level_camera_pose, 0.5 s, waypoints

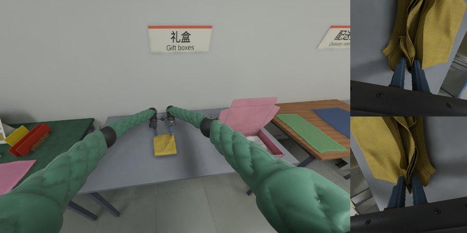R -35 776 719, 1 76 -65, -11 64 76, 13. L -166 782 701, 18 75 -63, 11 -65 -75, 13. Base. Camera 818, 0 63 78, 100 0 0
R491694430501576435489564576013 L459695425518575437511435425013 B500500500

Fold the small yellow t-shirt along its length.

R491688436499585448488551585013 L457689432516585450512448416013
